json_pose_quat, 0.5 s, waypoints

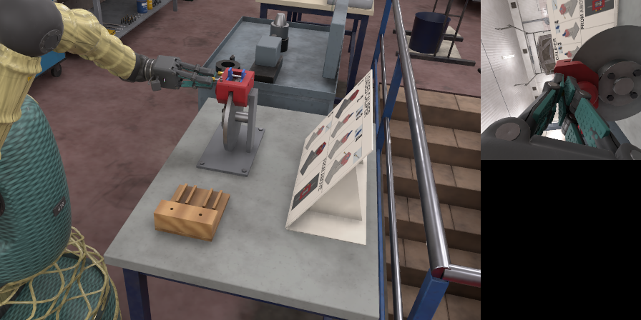R 554 265 230, 100 -7 0, 3 41 -91, 5. Camera 812 -830 753, -11 81 -58, 98 17 5
{"arm": {"position": [0.554, 0.265, 0.230], "rotation": [0.581, -0.362, 0.606, -0.405], "gripper": 0.005}}

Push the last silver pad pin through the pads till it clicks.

{"arm": {"position": [0.572, 0.262, 0.229], "rotation": [0.583, -0.362, 0.607, -0.401], "gripper": 0.000}}
